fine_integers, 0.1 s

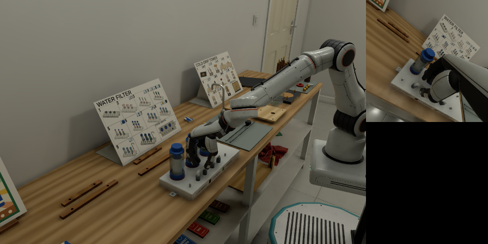R 589 436 883, 3 0 -100, 97 -24 3, 26, tips 21 43 177, 34 90 178, 9 91 178, -14 57 94, -30 55 85. Base. Camera 288 1327 1517, 35 -83 -44, -92 -39 0
58905,43643,88341,24570,19322,401,2647,2140,4270,17694,3379,9041,17836,918,9054,17800,-1414,5726,9368,-3013,5530,8450,0,0,0

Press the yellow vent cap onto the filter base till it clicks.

58936,43543,92819,24572,19316,354,2712,2154,4213,17719,3378,9069,17837,915,9082,17799,-1421,5702,9391,-2983,5552,8423,2,-4,0
